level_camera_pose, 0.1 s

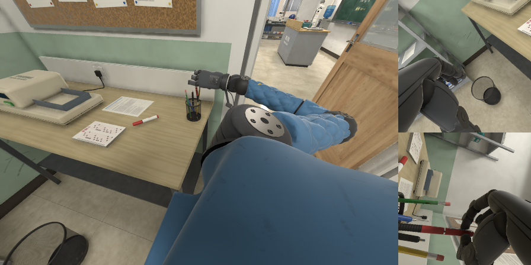R -21 238 607, -55 22 81, -82 -36 -45, 0, tips 17 35 107, 25 54 108, 6 45 63, -13 42 57. L -362 205 67, 0 100 0, 96 0 -28, 96, tips 17 13 122, 29 -106 123, 6 -107 125, -18 -107 121. Camera 443, 0 68 73, 100 0 0
R495560402445522581418464455000t500500500i500500500m500500500r500500500 L409551267500600500596500472096t500500500i500500500m500500500r500500500

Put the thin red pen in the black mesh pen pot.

R495568402446522581418464455000t502507497i500494497r500499501 L410551267500600500596500472096
